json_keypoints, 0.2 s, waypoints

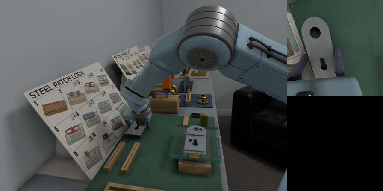R 633 120 20, 21 -41 -89, -89 -45 0, 72. Base. Camera 122 612 403, 68 -65 -34, -71 -70 -8
{"arm": {"points": [608.2, 169.2, 126.9, 674.1, 140.3, 20.6, 592.2, 99.3, 20.4]}, "base": [0.0, 0.0, 0.000]}

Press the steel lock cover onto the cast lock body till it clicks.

{"arm": {"points": [608.7, 169.3, 127.0, 674.5, 140.0, 20.7, 592.2, 99.8, 20.3]}}
